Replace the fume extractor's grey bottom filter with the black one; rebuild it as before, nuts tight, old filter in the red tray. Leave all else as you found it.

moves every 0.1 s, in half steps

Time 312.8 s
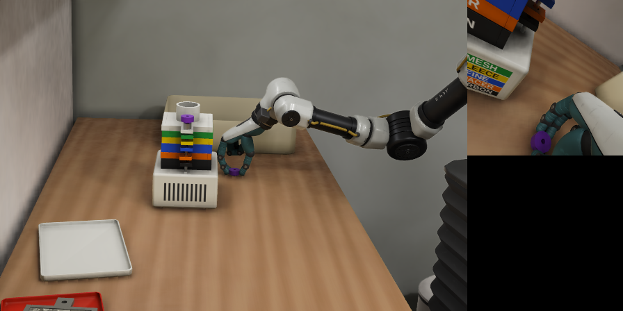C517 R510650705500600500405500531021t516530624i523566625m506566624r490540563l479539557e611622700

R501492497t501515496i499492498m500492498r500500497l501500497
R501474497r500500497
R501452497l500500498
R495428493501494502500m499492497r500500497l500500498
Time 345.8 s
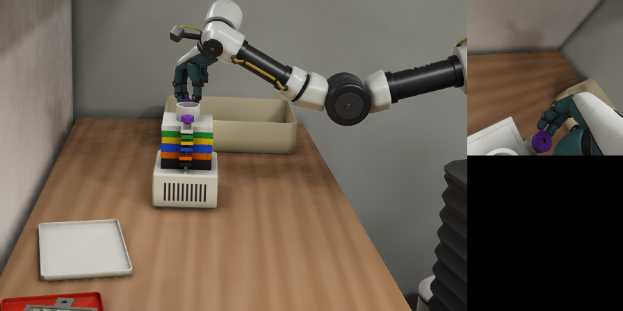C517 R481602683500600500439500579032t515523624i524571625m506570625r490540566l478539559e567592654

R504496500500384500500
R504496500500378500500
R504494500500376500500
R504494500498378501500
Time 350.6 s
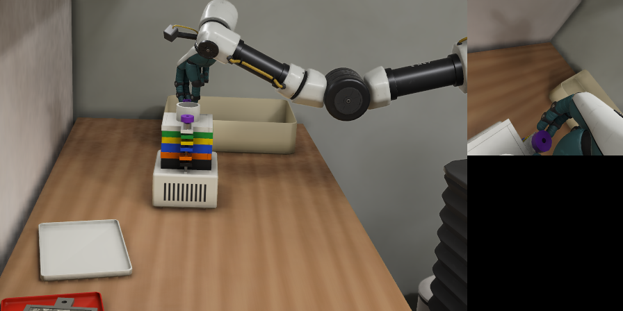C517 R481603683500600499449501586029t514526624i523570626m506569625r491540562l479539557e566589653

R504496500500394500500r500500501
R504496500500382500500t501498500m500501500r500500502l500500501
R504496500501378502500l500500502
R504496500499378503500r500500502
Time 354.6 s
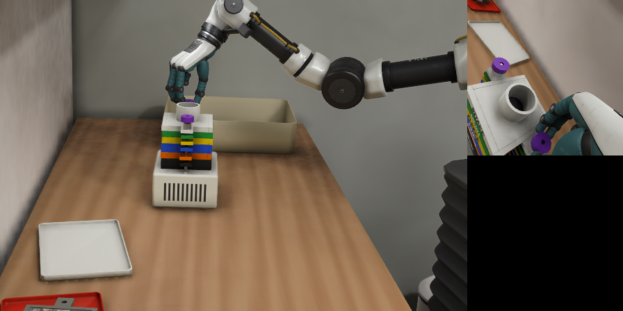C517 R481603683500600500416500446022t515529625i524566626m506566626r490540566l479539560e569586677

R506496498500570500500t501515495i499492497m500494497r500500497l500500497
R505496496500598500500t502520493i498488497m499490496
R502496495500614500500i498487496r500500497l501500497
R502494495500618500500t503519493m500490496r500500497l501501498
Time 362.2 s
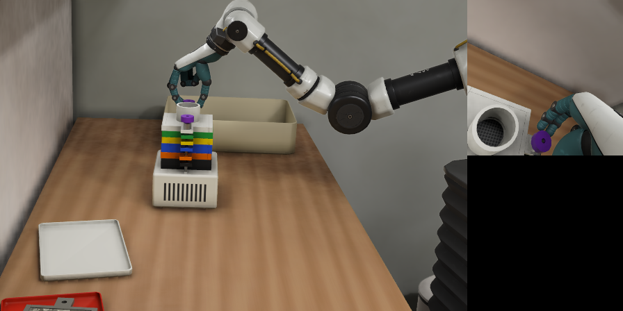C517 R481603683501600501401500517032t515523624i523571625m507570625r491540566l479539560e571597668

R502496499498400501500
R503496501498406501500t500505500i500495500m500495500
R503494501498418501500
R504494499498442501500t500505500i500495500
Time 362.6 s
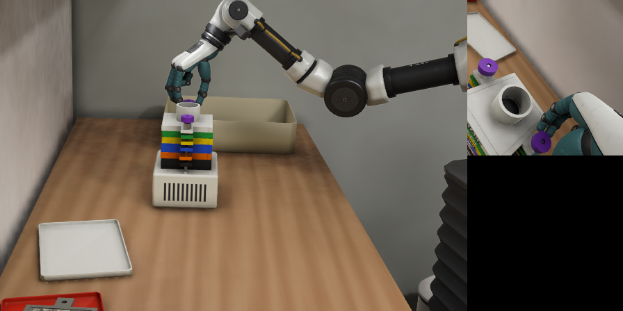C517 R481603684500600501408500460028t515525624i523569625m507568625r491540566l479539560e570589677

R504496499500478500500t500505500i500499500m500501500
R506496498500514500500t500504500i500501500
R506496498500544500500t500502499i500498499m500498499
R505496496500562500500t501509497i499492498m499493498r500500498l500500498
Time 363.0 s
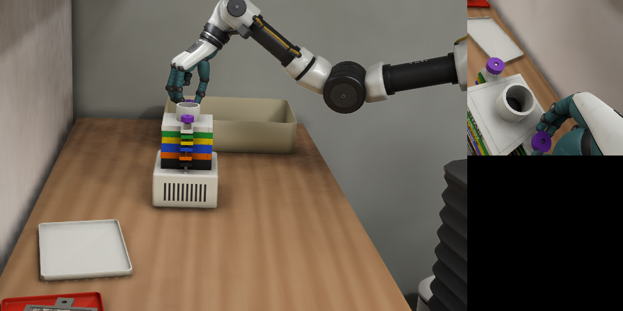C517 R481603684500600500410500456023t515530625i524567626m507569625r491540566l479539560e570590677

R503496497500572500500t502515495i499488497m499489497r500500497l501500497
R503496497500578500500t503515495m499489496
R504496499500582500500m500490497r500500497l501501497
R503496497500582500500r500500497
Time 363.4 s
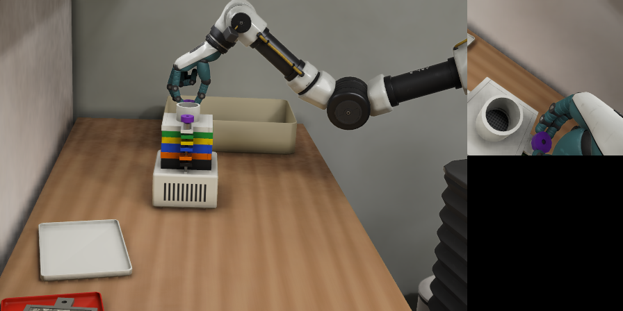C517 R481603683500600500400500499019t514531624i524564625m506566625r491540563l479539557e571597671

R503496497502582499500t503516495l500500498
R503494497502582499500t503518494i498490497m500489496r499500497l500500498
R503494497502582499500t504521492i497488496m499488495l500500498
R503494497500582500500t504522492m499487495r500501497l500501498
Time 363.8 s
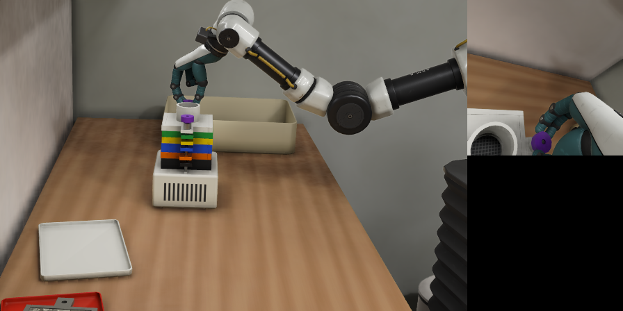C517 R481603683500600500415500553019t514531624i524564625m507566625r490540559l479540554e569596659

R504494499500582500500t505522492r500501498l500501498
R504494499502578499500t503514496i499492498m500492497l500500499
R504494499502566499500t501503499i500498499m500498499r500499501l500499501
R504494499502550499500t500499500i500501500m500502500
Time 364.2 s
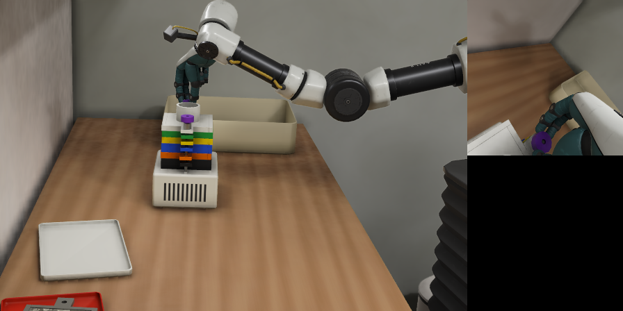C517 R481603683500600500459500591020t514531624i524565625m506566625r490540557l478540552e565586651

R504494499500528500500t500496500i500504500m500503500
Rt501496500i500504500m500504500
hold
R504498499t501497500i500502500m500501500r500500502l501500502
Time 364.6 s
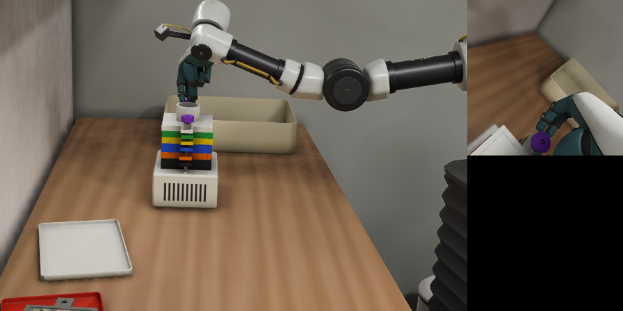C517 R481602683500600500470500595028t514527624i525569625m506571625r490540559l478540553e564582650

Rt501497500l500500503
R504498499500502500500t501497501i499501500r500500505l500500503
R504496499500504500500l500500503
R504496499500498500500r500501503
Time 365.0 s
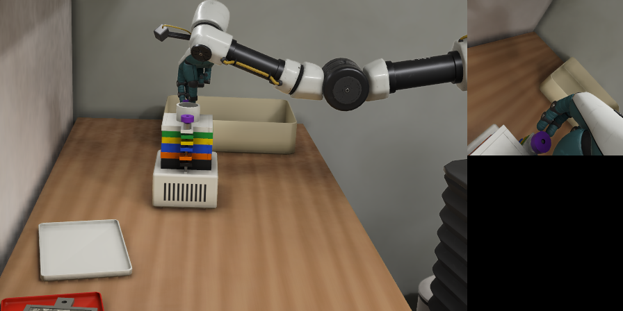C517 R481603683500600500471500596032t515523624i524570625m506570625r490539563l478540557e564581650

R504496499500486500500r500501503l500500502
R504498499500460500500r500500502
R504496499500432500500r500500502
R506498500500408500500l501499501
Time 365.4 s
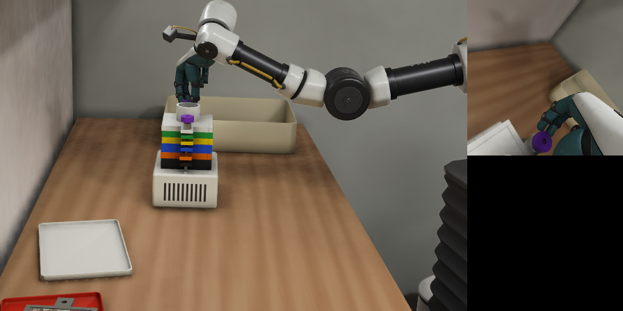C517 R481603683501600500449501586032t515523625i524570625m506570625r490540566l478540559e566589653

R507496502500392500500
R505496502500384500500
R504494500500380500500
R504494500498378501500
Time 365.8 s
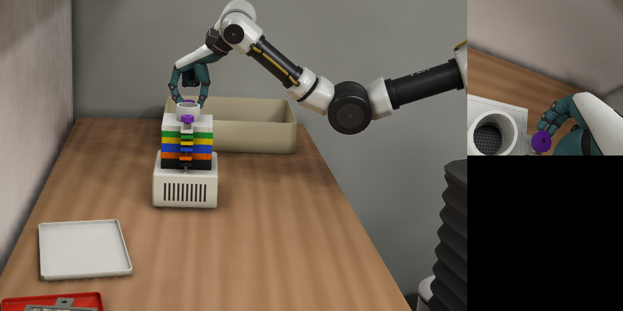C517 R481603683501600501404501527032t515523625i524570625m506570625r490540566l479539560e570597666

R502494499498378501500
R503494501498388501500t500506500i500496500m500495500
R502494499498406501500
R502496499498442501500t500506500i500496500m500495500
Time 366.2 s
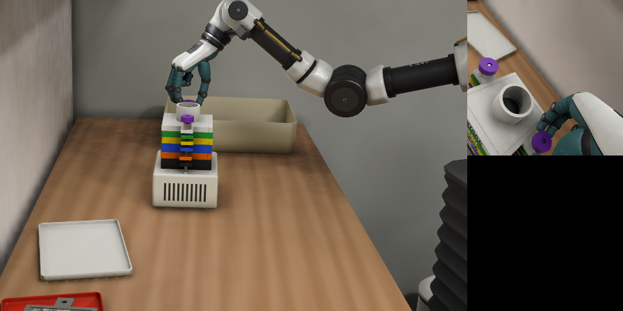C517 R481603684501600501411501454026t515527625i524568625m506567626r491540566l479539560e570589677

R503496497498482501500t500505500i500501500m501500500
R506496498498522501500t500503499i500498500m500498499
R506496498500550500500t501513496i499494499m500494498r500500498l500501498
R505496496500566500500t503521492i499488497m499488495r500500497l500500497
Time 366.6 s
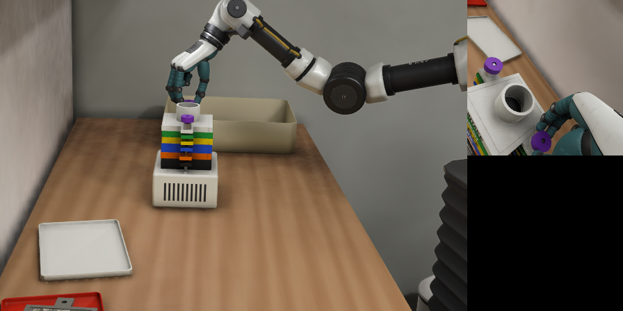C517 R481603684500600500411500454022t514530624i524568626m506567626r491540566l479539559e570590677

R505496496500576500500t504523491i498487496m499486494l501500497
R503496497500580500500t505515495i499492497m500490496r500500497l501500497
R503494497500582500500t506516495i498491497m500489496r500500497
R503494497500582500500t507518494l500500498
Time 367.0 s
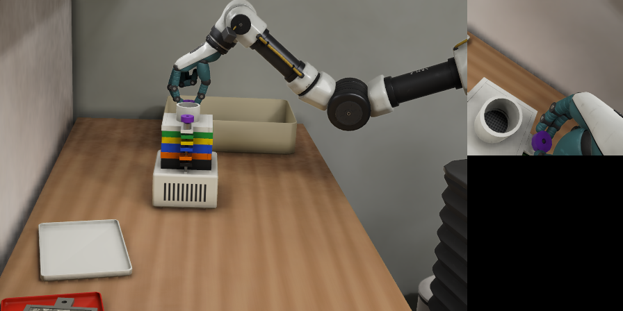C517 R481603683500600499401500510019t512532623i524566625m506566625r491540562l479539555e571597670

R503494497502582499500t508521492i498490497m499488495r499500497l500500498
R503494497502582499500t508522492i498489497m499487495l500500498
R503494497502582499500r500500497l500501498
R503494497503572501500r500501498l500501498
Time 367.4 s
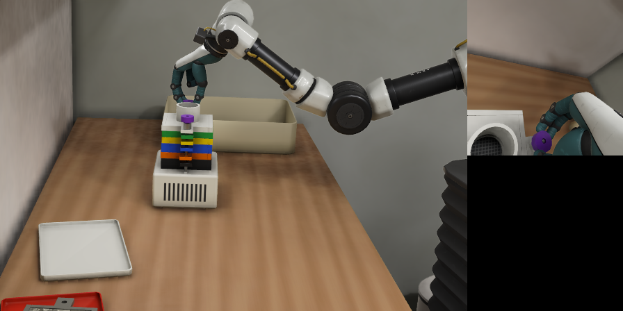C517 R481603683500600499417501556018t512532623i524566625m506565625r490540559l479539553e569596659

R503494497503552501500
R504494499500534500500
R504494499500528500500t508522492r500501499l500501499
R504496499500492500500
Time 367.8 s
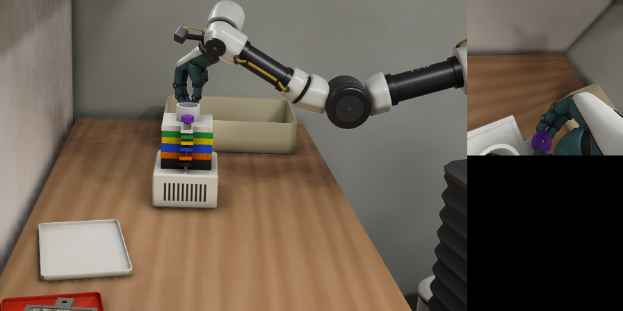C517 R481603683500600500442500581018t512532623i524566625m506565625r490541558l479541552e567591654

hold
Rt509522492r499501499l500501500
hold
hold
R503494497t504512496i499493498m500494497
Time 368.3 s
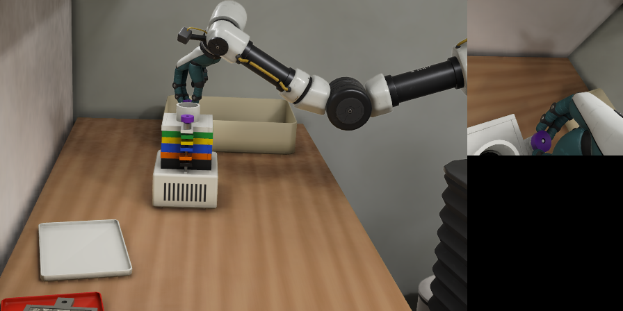C517 R481603683500600500435500576019t514531624i523566625m506565625r490542556l478542551e567593655

Rt500501500i500499500m500499500r501500500
Rt500498500i500502500m500502500
R503490497t500496500i500504500m500504500
R503474497t501491500i500508500m500507500r500499502l500499501
R504456494501498502500t501491500m500507500r499500504l501498505
